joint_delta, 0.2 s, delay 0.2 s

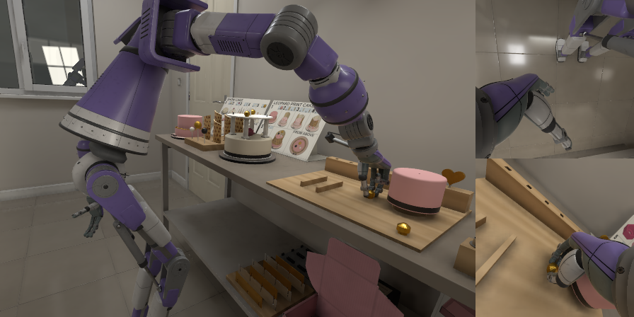R joints 105 73 -123 73 75 -16 23, 498 -541 827, -1 -12 -99, 100 -9 0, 16, tips 16 31 123, 24 63 125, 6 62 125, -10 40 64. L joints -20 18 -4 51 66 -42 -14, -192 225 534, -69 -60 -40, -40 -14 90, 96, tips 15 12 123, 21 -106 124, 4 -106 125, -13 -107 122. Torso joints 461. Base. Camera -232 -890 1079, 56 79 -24, 82 -57 6

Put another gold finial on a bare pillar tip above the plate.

R580566543574509388443484t503528489i498484494m500484493r500500496 L500500500499500500499500
